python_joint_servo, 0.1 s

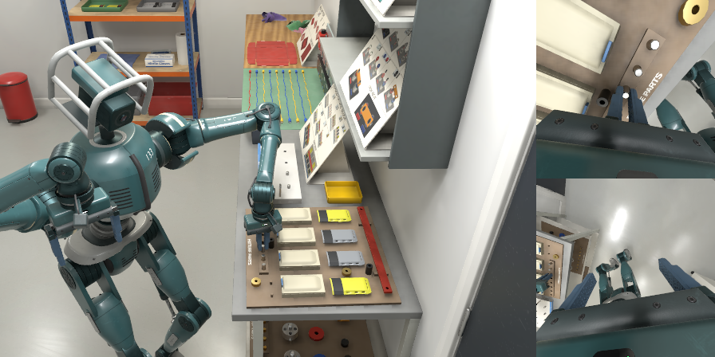R joints 150 58 -111 100 -53 115 -118, 349 -305 402, 0 1 -100, -30 -95 -1, 110. L joints 104 54 -120 116 -91 70 23, 400 234 43, 0 0 -100, -61 -79 0, 11. Torso joints 394. Base. Camera 1092 -704 1094, -48 67 -56, 81 59 1
right.servo_j([2.625, 1.009, -1.940, 1.741, -0.928, 2.001, -2.067])
right.gripper.move(0.110)
left.servo_j([1.809, 0.938, -2.092, 2.029, -1.589, 1.219, 0.401])
left.gripper.move(0.011)
torso.move(0.394)
base.move(0.000, 0.000, 0.000)

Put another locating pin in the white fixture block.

right.servo_j([2.625, 1.009, -1.940, 1.742, -0.927, 2.001, -2.065])
left.servo_j([1.865, 0.985, -2.065, 2.059, -1.541, 1.281, 0.398])
left.gripper.move(0.000)
